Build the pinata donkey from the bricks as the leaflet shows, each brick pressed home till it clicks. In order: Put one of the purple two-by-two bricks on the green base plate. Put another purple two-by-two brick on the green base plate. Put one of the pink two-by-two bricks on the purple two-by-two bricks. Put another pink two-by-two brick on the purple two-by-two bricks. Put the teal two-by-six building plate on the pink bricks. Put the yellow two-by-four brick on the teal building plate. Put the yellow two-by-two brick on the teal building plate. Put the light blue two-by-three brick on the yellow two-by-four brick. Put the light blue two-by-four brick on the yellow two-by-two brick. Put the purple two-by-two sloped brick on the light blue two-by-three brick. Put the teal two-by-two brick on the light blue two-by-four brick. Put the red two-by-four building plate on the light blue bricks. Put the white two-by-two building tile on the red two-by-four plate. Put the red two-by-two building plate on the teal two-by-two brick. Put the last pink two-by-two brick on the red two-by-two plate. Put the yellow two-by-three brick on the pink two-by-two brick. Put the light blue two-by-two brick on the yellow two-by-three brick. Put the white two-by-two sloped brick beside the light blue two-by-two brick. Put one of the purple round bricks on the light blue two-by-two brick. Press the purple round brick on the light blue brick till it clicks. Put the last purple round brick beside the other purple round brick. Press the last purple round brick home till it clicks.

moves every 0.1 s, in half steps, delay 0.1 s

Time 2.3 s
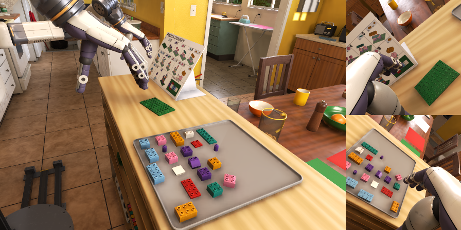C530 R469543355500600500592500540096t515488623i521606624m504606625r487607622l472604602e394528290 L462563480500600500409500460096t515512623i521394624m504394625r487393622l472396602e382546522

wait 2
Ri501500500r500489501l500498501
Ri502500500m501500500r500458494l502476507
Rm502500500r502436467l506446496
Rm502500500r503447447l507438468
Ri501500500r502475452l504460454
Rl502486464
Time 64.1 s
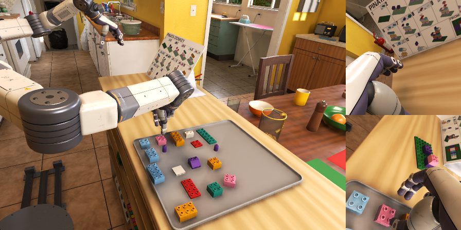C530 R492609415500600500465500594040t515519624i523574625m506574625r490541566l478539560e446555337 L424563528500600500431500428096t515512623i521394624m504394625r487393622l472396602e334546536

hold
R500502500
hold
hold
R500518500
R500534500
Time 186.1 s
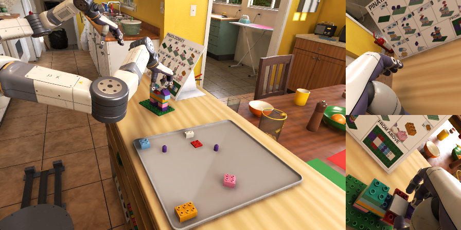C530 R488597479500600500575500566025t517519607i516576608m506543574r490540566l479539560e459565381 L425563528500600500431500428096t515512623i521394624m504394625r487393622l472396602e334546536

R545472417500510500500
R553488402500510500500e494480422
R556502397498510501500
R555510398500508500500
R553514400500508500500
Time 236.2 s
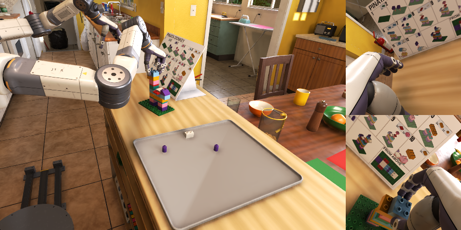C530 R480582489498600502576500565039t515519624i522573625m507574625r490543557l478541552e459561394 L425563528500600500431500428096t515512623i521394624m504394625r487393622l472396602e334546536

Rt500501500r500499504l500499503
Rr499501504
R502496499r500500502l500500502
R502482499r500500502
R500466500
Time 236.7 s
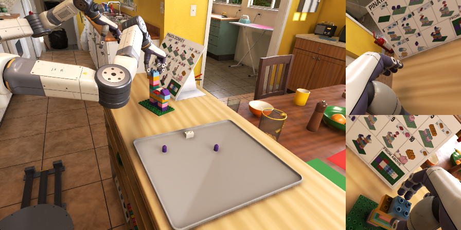C530 R480581489499600502576500565040t515519624i523574625m506574625r490542564l478539557e459561394 L425563528500600500431500428096t515512623i521394624m504394625r487393622l472396602e334546536

R498456501r500499501l501500502
R498456501r500499501
R500470500
Rr500500501
Rr500500501
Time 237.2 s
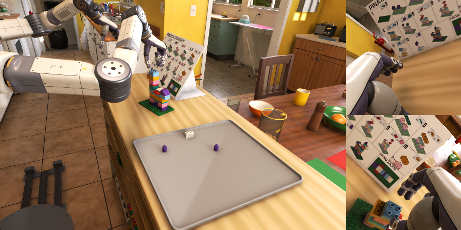C530 R480573489499600502576500565040t515519624i523574625m506574625r490540565l479539559e459557396 L424563528500600500431500428096t515512623i521394624m504394625r487393622l472396602e334546536

R500500500
hold
hold
hold
R500498500
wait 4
Rt500497501i500505501m500496498
Rt500488502i498515502m499483488
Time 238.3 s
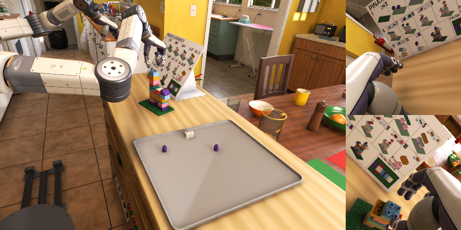C530 R480573489499600502576500565040t515519624i523574625m506574625r490540566l479539559e459557396 L424563528500600500431500428096t515512623i521394624m504394625r487393622l472396602e334546536

Rt500477501i495523501m499471468
Rt500473498i494526497m500475458
Ri494517496m501487463
Rt500489497m501497484
Rm500498493
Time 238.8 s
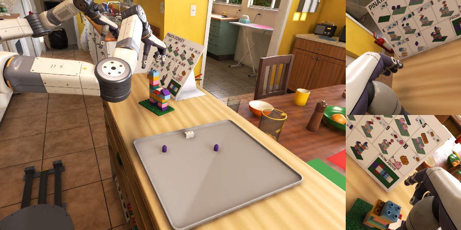C530 R480573489499600502576500565069t515490624i517604624m506544579r490540566l479539559e459557396 L425563528500600500431500428096t515512623i521394624m504394625r487393622l472396602e334546536

Rm500500496
Rm500500496
hold
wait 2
R506490491500502500500t500515502i499484502
R513480479500504500500t500517502i499482502
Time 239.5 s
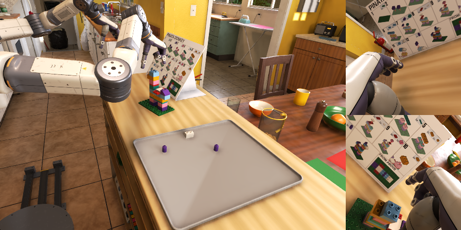C530 R480573489499600502576500565072t515487623i516605624m506543574r490540566l479539559e459557396 L425563528500600500431500428096t515512623i521394624m504394625r487393622l472396602e334546536

R526478456500508500500t500516501i499484501
R535490438499512498500t500511500i500489500
R547504418497514499500t500511500i500489500
R552514412498512501500t500513500i500488500
R556522407500512500500t500506500i500496500e498504415
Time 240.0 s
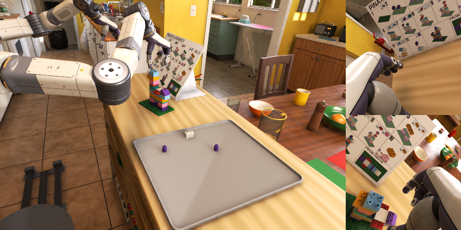C530 R486570479499600501580500559040t515509625i515583625m506543574r490540566l479539559e460556388 L424563528500600500431500428096t515512623i521394624m504394625r487393622l472396602e334546536

R553528410500512500500t501519497i502483497m500500498r500500498l500500498
R553534410499512498500t500502500i500497500m500501500r500499500l500499500
R551538411497512499500t500502500i500499500m500500501r500500501
R552542412499512498500m500500501r500500501l500500501
R551546415500512500500
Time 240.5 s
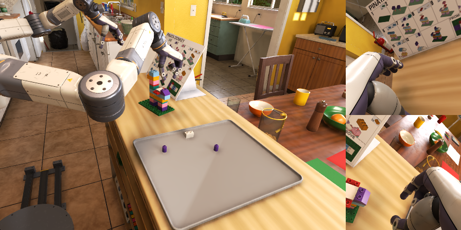C530 R499577457500600501586500551022t515521624i515572625m506544574r490540566l479539559e458558369 L424563528500600500431500428096t515512623i521394624m504394625r487393622l472396602e334546536

R549550419500512500500
R548554420500512500500
R546562421500510500500
R544568425500510500500
R538572434497510499500
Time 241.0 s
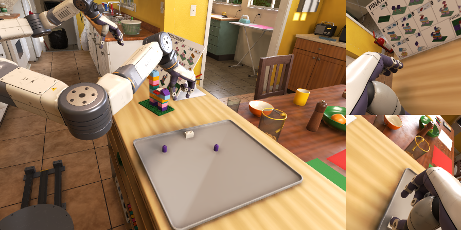C530 R510589438500600501590500543024t515520624i515574625m506543574r490540566l478539559e454559353 L424563528500600500431500428096t515512623i521394624m504394625r487393622l472396602e334546536

R534576443497510499500
R525574459499508498500
R519568471500506500500e492500484
R509556484500504500500
R504542492
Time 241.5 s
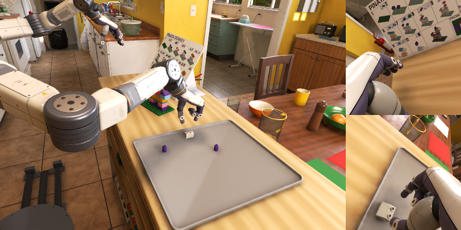C530 R518606425500600500593500537024t515520624i515574625m506543574r490540566l478539559e450560346 L425563528500600500431500428096t515512623i521394624m504394625r487393622l472396602e334546536

R501526497
hold
hold
hold
R500518500
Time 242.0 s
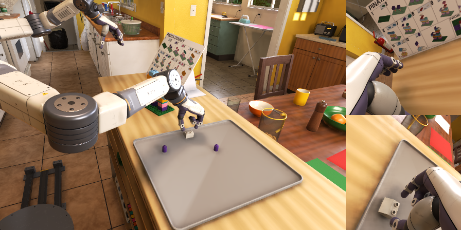C530 R518612424500600500593500536024t515520624i515574625m506543574r490540566l478539559e450561345 L425563528500600500431500428096t515512623i521394624m504394625r487393622l472396602e334546536

R500536500
R500542500
R500530500
hold
hold
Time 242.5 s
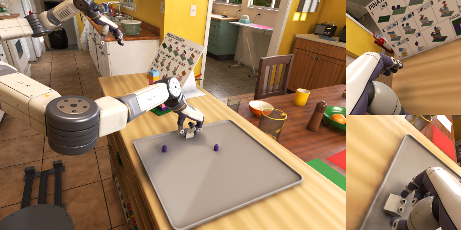C530 R518619424500600500593500536024t515520624i515574625m506543574r490540566l478539559e450562346 L425563528500600500431500428096t515512623i521394624m504394625r487393622l472396602e334546536

hold
R501500502
hold
Rt500506500i500496500
hold
Ri500496500
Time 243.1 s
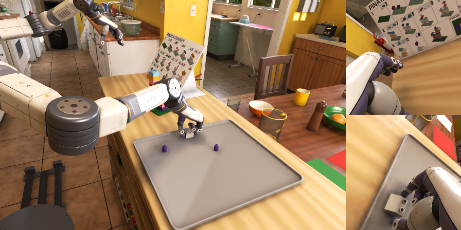C530 R518619424500600500593500536021t515522624i515572625m506543574r490540566l478539559e450563346 L425563528500600500431500428096t515512623i521394624m504394625r487393622l472396602e334546536

Rt500504500i500496500
Rt500504500i500495500
Rt500501500i500498500
Rt501507498i501493498m500500499r500500499l501500499
Rt501512497i501488497m500500497r500500497l501500497
Rt501514496i501487496
Rt501515496i501486497m500500497r500500497
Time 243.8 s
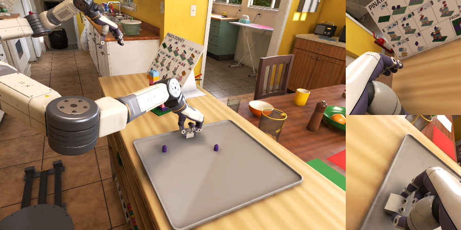C530 R518619424500600500593500536014t515527624i515569625m506543572r490540564l479539558e450563346 L425563528500600500431500428096t515512623i521394624m504394625r487393622l472396602e334546536

Rm500500497r500500497l501500498
Rm500500497l501501498
R500488500m500500497r500500497l500501498
R500468500m500500497r500500497l500500498
R498438504
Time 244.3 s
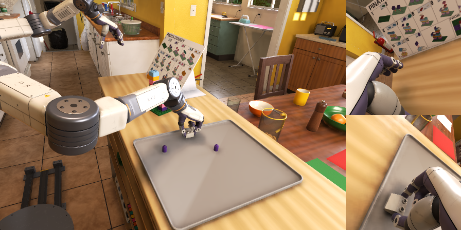C530 R518618424500600500593500536014t515527624i514569625m506543568r490540560l479540554e450563346 L425563528500600500431500428096t515512623i521394624m504394625r487393622l472396602e334546536

R492414510500496500500m500500497r500501497l500501498
R482400527500494500500
R470398549500490500500
R457406569500488500500i503486496m500501498r499501499l500501499
R449414582500486500500
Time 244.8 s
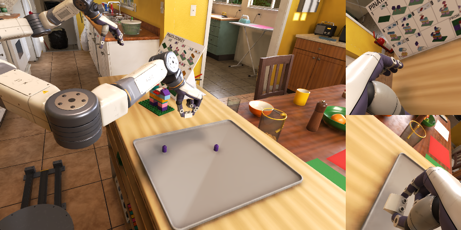C530 R514597430500600500592500540014t515527624i514569625m506543564r490541557l479541552e451560347 L424563528500600500431500428096t515512623i521394624m504394625r487393622l472396602e334546536

R446426589500486500500e523494557
R442432594500486500500t500514496m500501499r500501499l500500499
R440442598500488500500
R437448600500486500500
R436454603500486500500
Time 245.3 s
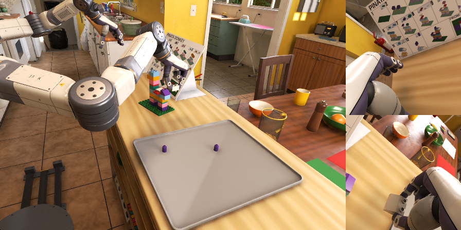C530 R501580452501600500587499550015t514527624i516568625m506545562r490542556l478542551e457559362 L424563528500600500431500428096t515512623i521394624m504394625r487393622l472396602e334546536

R436458603500486500500
R434464607500486500500
R434470607501486502500t502514497r500501500e506486595
R434478607501484502500
R436488605502484499500
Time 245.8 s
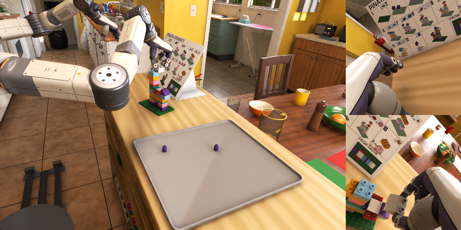C530 R486571477500600500580500559015t514527624i516568625m506545562r490543556l478542551e460557384 L425563528500600500431500428096t515512623i521394624m504394625r487393622l472396602e334546536

R443506591502484499500
R456526570502488499500
R475542541500492500500
R488544518
R499532503
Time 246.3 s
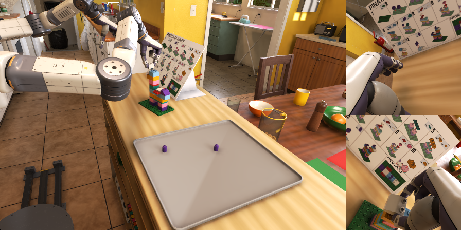C530 R475576494501600501574499567015t514527624i516568625m506545562r490543556l478542551e458558399 L424563529500600500431500428096t515512623i521394624m504394625r487393622l472396602e334546536

R502516499t503514496i501487497
hold
hold
hold
R501504497501502502500
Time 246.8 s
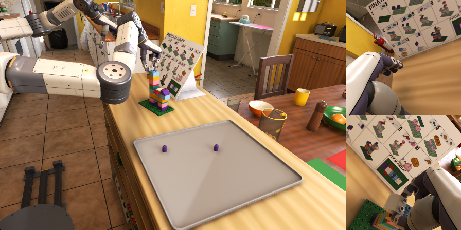C530 R475579494501600501574499567015t516528624i515569625m506545562r490543556l478542551e458560399 L424563528500600500431500428096t515512623i521394624m504394625r487393622l472396602e334546536

R501508494499504503500
R503510493
R502506496
R502506499
R500506500
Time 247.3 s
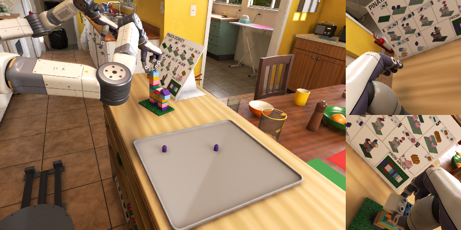C530 R475580493499600501575500566015t516528624i515569625m506545562r490543556l478542551e458561398 L425563528500600500431500428096t515512623i521394624m504394625r487393622l472396602e334546536

hold
hold
R501502497500496500500t500513496i502486496
R501502497499494498500
R501502497501494497500
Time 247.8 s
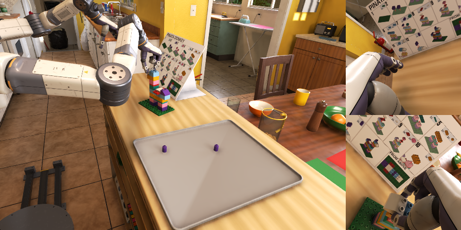C530 R475581493500600501574500567015t516528624i515569625m506545562r490543556l478542551e458562398 L424563528500600500431500428096t515512623i521394624m504394625r487393622l472396602e334546536

hold
R499500503
hold
hold
R498500501
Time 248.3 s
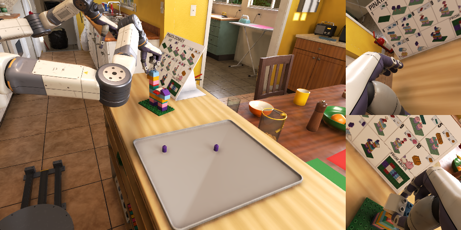C530 R475581493501600501573499568015t515527624i515568625m506545562r490543556l478542551e458562397 L425563528500600500431500428096t515512623i521394624m504394625r487393622l472396602e334546536

R497500499
hold
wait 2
R502500499
hold
hold
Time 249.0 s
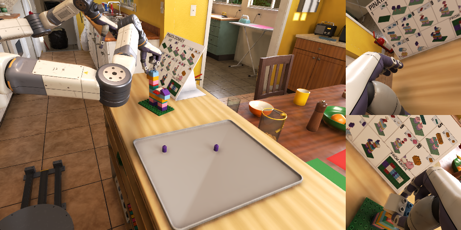C530 R475581493501600501573499569015t515527624i515568625m506545562r490543556l478542551e458562397 L425563528500600500431500428096t515512623i521394624m504394625r487393622l472396602e334546536

hold
R500504500t501518495i502482495m500500501
R500508500t503531488i505470488m500499502r500500501l501500501
R500512500t505541480i507460480
R500516500498500501500t505541480m500500501
Ri508460480m500501499r500500499
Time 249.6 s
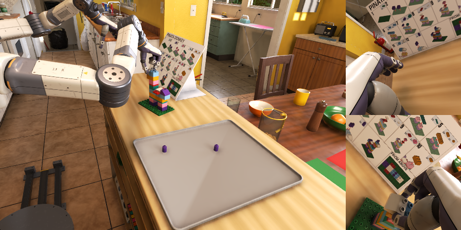C530 R475581493501600501573498569013t515528624i515568625m506544564r490543557l479542552e458562397 L424562528500600500431500428096t515512623i521394624m504394625r487393622l472396602e334546536

Rt505540481l500500499
R503506501
R503502501
hold
hold
hold
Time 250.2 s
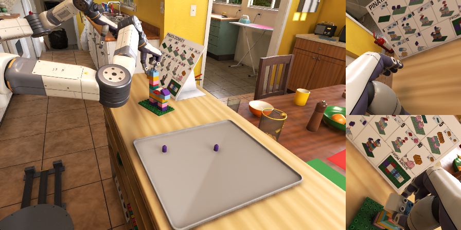C530 R475582493501600501573499569013t515529624i515568625m506545563r490543556l478542551e458562397 L424563528500600500431500428096t515512623i521394624m504394625r487393622l472396602e334546536

R500502500t503531487i505468487
R500500500t501511497i502488497
Rt500499500i499501500
R500496500t499497500i498503500
R500480500t500496500i499505500e503482501
R502462496t500492500i500507500m500499505r500500503l500499503
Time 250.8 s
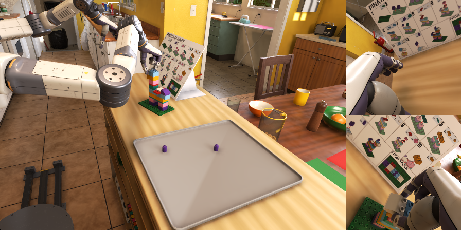C530 R475582493500600500573499569017t515526624i515570625m506545563r490543556l478542551e458562397 L424563528500600500431500428096t515512623i521394624m504394625r487393622l472396602e334546536

R517448479500496500500i500505500m500498507r500499504
R535448455500492500500t500496500i500501500m500498507r500498507l501498506
R555462427500488500500i500498500m500500506l500499503
R567484410500486500500m500500505r499500503
R573502403500486500500r500500502l500500502
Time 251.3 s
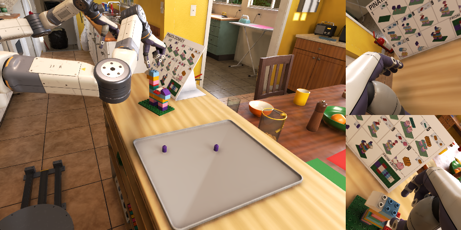C530 R481572486501600500570499572025t515519624i515575625m506543571r490541562l479539556e459557392 L424563529500600500431500428096t515512623i521394624m504394625r487393622l472396602e334546536

R574510402500488500500r500500502
R573514403500490500500
R573518403500490500500r500500502l500500502
R573522403500488500500r500499501e489498426
R573524403500488500500e485496428
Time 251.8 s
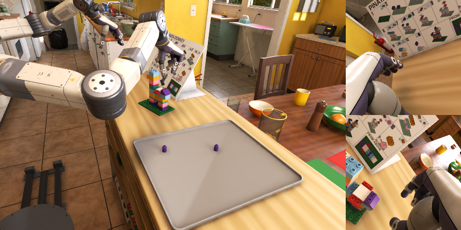C530 R498574463501600500562499578025t515519624i515574625m506543574r490541565l478539558e459558372 L424563528500600500431500428096t515512623i521394624m504394625r487393622l472396602e334546536

R573528403500490500500l501500501
R571530405500490500500
R570536407500490500500
R569538408500490500500
R570542407498490501500
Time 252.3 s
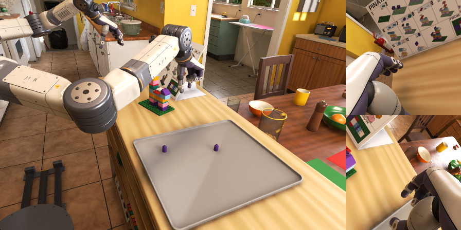C530 R515580440500600501555499584025t515519624i515574625m506543574r490540566l479539560e455558358 L424563528500600500431500428096t515512623i521394624m504394625r487393622l472396602e334546536

R569546408500488500500
R566550412500488500500
R563558415499490498500
R562564420499490498500
R556572426499490498500
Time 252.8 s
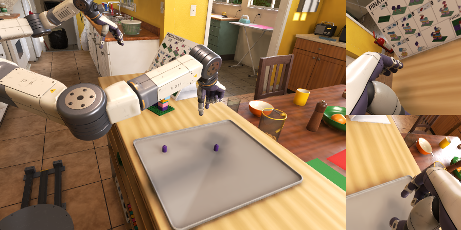C530 R531591419500600501547500588025t515519624i515574625m506543574r490540566l479539560e454560354 L425563528500600500431500428096t515512623i521394624m504394625r487393622l472396602e334546536

R547574440500490500500
R533570456500492500500
R520562472497494499500
R510550486
R504530495
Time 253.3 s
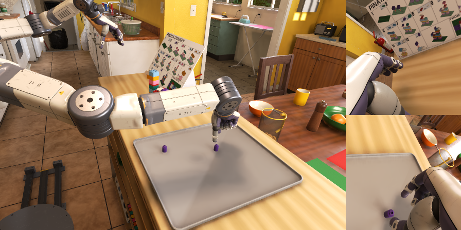C530 R541608406500600500541500591025t515519624i515574625m506543574r490540566l479539560e456564361 L425563528500600500431500428096t515512623i521394624m504394625r487393622l472396602e334546536

hold
hold
hold
R500504500t500504500i500496500
R500508500
R500510500i500496500
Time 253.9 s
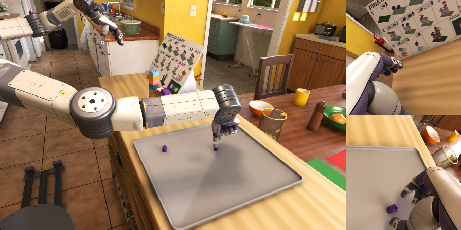C530 R541612405500600499540500591022t515521624i515573625m506543574r490540566l479539560e456565362 L424563528500600500431500428096t515512623i521394624m504394625r487393622l472396602e334546536

R501512502t500503500i500496500
R501518502t500503500i500496500
R500522500
R500524500t500508499i501491498m500500499r500500499l500500499
R500522500t499501500i499500500m500500501r500500501l500499500
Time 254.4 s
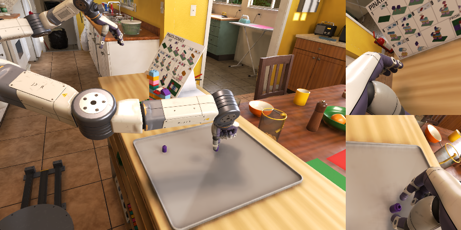C530 R541616405500600500540500591015t516525624i515567625m506543574r490540566l479539560e456566363 L425563528500600500431500428096t515512623i521394624m504394625r487393622l472396602e334546536

R500514500t500509498i501490498m500500499r500500499l500500499
Rt499497501i499504501m500500501r500500501l500500501
Rt500497501
hold
hold
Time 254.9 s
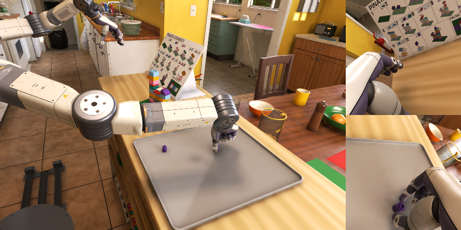C530 R541618405500600500540500591012t515527624i515566625m506543574r490540566l479539560e456567364 L424563528500600500431500428096t515512623i521394624m504394625r487393622l472396602e334546536

Rt500505500i500496500
hold
Rt500506500
Rt500504500i500495500
Rt500504500
Rt500504500i501495500
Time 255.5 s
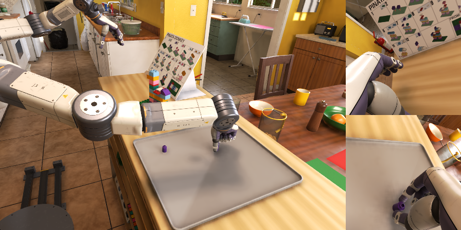C530 R541618405500600499540500591005t515533624i515562625m506543575r490540566l479539560e456567364 L424563528500600500431500428096t515512623i521394624m504394625r487393622l472396602e334546536

Rt500502499i500498499l500500499
Rt500506498i501494498m500500498r500500498l500500498
Rt501508497i501492497m500500497r500500497l501500497
hold
Rt501508498i501492498m500500497r500500497l501501497
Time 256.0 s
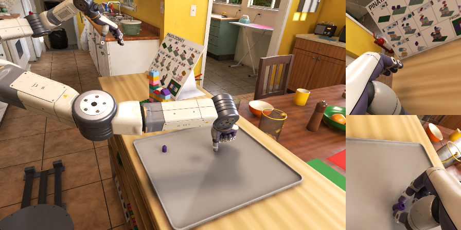C530 R541618405500600499540500591003t515534624i516560625m506543573r490540564l479539558e456567364 L425563528500600500431500428096t515512623i521394624m504394625r487393622l472396602e334546536

Rm500500497r500500497
Rm500500497l500500498
Rm500500497r500500497l500500498
R500490500
R500472500m500500497r500500497l500501498e502482492
R498444504502498499500
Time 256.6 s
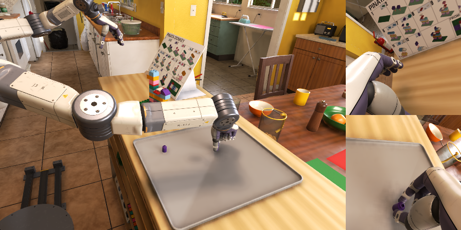C530 R541617405500600499540501591003t515534624i516560625m507544568r490540560l479540554e456567364 L425563528500600500431500428096t515512623i521394624m504394625r487393622l472396602e334546536

R494420509502494499500m500500497r500501498l500501498
R482406524501486502500
R470402542501476502500m500500497l500501498
R457410562500470500500m500501498r499501499
R447420576500466500500
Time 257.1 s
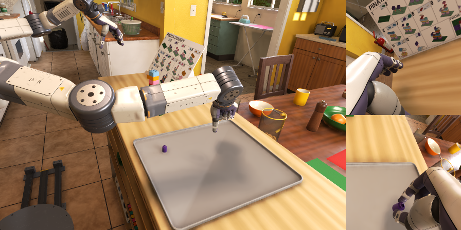C530 R537598410500600500530500595003t515534624i516560625m507544564r491541557l478541551e456561362 L424563528500600500431500428096t515512623i521394624m504394625r487393622l472396602e334546536

R442430582500466500500
R440438586501466502500r500502499
R438446587501468502500e508488530
R436450591501468502500e509486535
R436454591500468500500
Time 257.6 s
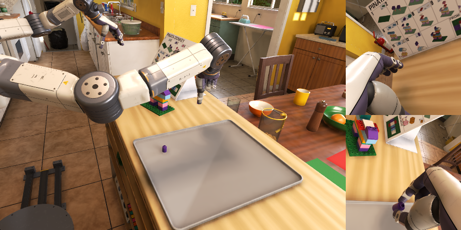C530 R524583430500600500504500600004t515534624i516560625m507545563r490543556l478542551e458557367 L425563528500600500431500428096t515512623i521394624m504394625r487393622l472396602e334546536

R434458595500466500500
R432462596501466502500
R434468595501466502500
R434470595501466502500
R433474598500466500500
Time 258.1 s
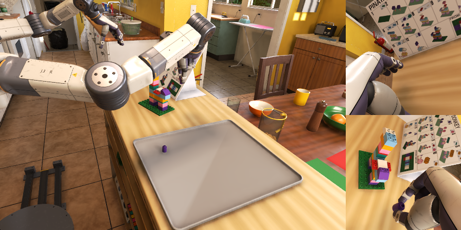C530 R508573452500600501476499597004t515534624i516560625m507545563r490543556l478542551e460555379 L425563528500600500431500428096t515512623i521394624m504394625r487393622l472396602e335546536

R431476599500466500500e497484574
R431480599501464502500e492482578
R432486596501462502500
R434494595501462502500
R440502586502464499500
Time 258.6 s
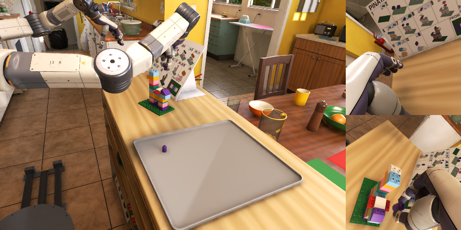C530 R492569475499600501449499586004t515534624i516560625m507545563r490543556l478542551e459552398 L424563528500600500431500428096t515512623i521394624m504394625r487393622l472396602e334546536

R450512572502466499500
R464522551500472500500
R480528528
R491524511500492500500
R499514503
